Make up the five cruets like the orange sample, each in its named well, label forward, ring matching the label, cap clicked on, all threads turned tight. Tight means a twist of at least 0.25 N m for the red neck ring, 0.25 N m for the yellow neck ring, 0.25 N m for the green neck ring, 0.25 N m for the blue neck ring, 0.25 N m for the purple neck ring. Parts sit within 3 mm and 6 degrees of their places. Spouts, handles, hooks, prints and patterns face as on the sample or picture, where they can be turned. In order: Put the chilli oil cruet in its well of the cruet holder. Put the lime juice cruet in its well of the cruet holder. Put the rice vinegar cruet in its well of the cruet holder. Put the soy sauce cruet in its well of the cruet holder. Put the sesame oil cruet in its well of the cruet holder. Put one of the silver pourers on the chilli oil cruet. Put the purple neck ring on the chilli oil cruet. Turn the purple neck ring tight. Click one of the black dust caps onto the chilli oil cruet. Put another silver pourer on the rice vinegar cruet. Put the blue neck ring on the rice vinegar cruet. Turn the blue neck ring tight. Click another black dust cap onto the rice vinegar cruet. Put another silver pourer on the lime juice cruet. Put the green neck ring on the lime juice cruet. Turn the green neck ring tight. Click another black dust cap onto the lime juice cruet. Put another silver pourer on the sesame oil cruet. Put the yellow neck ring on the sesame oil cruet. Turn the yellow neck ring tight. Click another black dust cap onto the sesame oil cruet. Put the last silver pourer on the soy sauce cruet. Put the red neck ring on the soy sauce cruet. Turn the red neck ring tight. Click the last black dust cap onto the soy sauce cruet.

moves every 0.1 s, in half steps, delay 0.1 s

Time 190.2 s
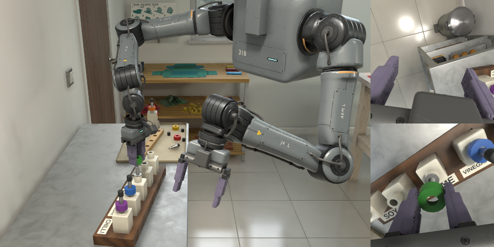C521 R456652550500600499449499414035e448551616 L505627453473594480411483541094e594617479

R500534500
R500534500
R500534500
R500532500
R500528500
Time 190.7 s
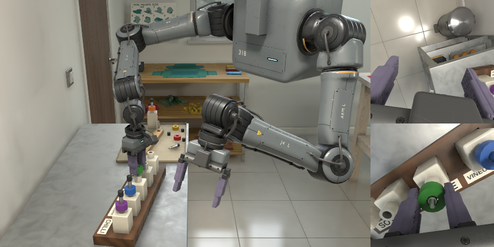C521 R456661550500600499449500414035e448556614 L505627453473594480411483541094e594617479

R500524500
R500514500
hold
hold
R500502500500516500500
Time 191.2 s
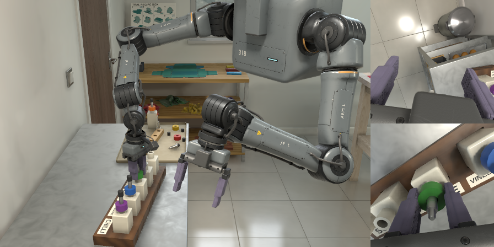C521 R456666550500600499449499414035e449559613 L505627453473594480411483541094e594617479

R500504500500538500500
R500504500500566500500
R500504500500592500500
R500504500500602500500
R501504503500606500500
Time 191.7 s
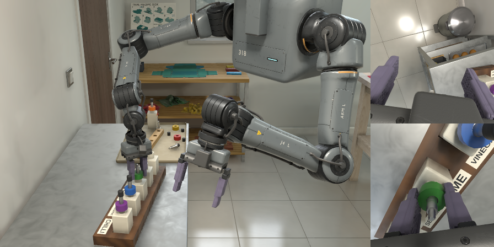C521 R456666550499600500410500456035e450562614 L505627453473594480411483541094e594617479

R501504503500606500500
R502504501500606500500e505514506
R502504501500606500500
R502502501500604500500
R502502501500606500500
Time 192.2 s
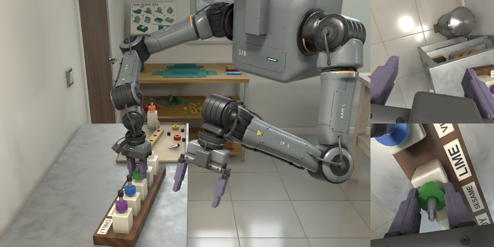C521 R456666550500600500415499552035e451567616 L505627453473594480411483541094e594617479

R502502501500606500500
R502502501500604500500
R502502501500604500500e500500500
R502502501500604500500
R502502501501604498500e503506503
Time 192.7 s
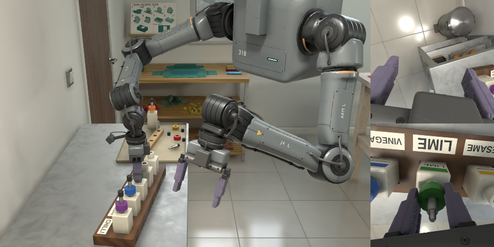C521 R456666550500600500499500600035e453571617 L505627453473594480411483541094e594617479

R502502501500606500500e500498500
R502502501500604500500
R502502501501604498500e501504503
R500502500501604498500e496494499
R502500501500604500500
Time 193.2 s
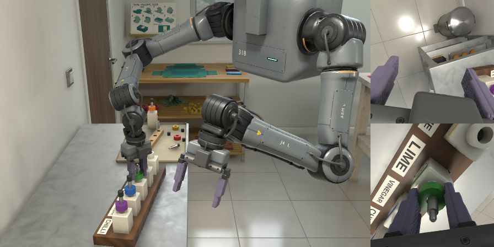C521 R456666550500600500584500555035e453571618 L505627453473594480411483541094e594617479

R503500499500604500500e503506503
R500500500501604498500e500498500
R500500500501604498500
R500500500500604500500e501504503
R502500501500602500500e498494499
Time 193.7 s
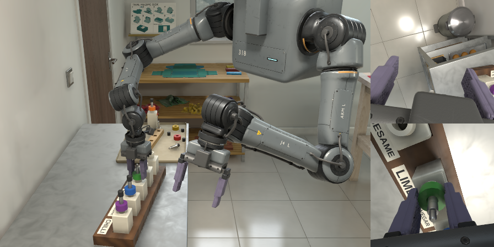C521 R456666550500600500591500459035e453572618 L505627452473594480411483541094e594617479

R500500500500590500500
R500500500500572500513
R500500500500540500500
R500498500500512500500
hold
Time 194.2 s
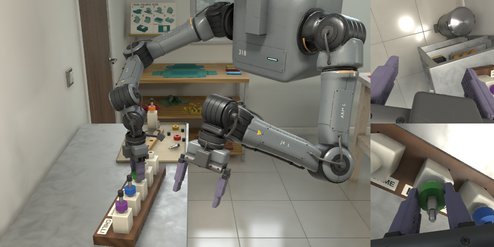C521 R456666550500600500549500413035e454573619 L505627453473594480411483541094e594617479

hold
hold
R500500500501498498500
R500500500500484500500
R500500500500464500500e494488498
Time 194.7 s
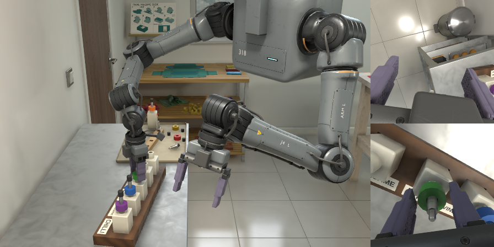C521 R456666550500600500551500414048e454573619 L505627453473594480411483541094e594617479

R500500500500436500500
R500500500500412500500
R502500501500402500500
R500500500500400500500e492480493
R498500499500400500500
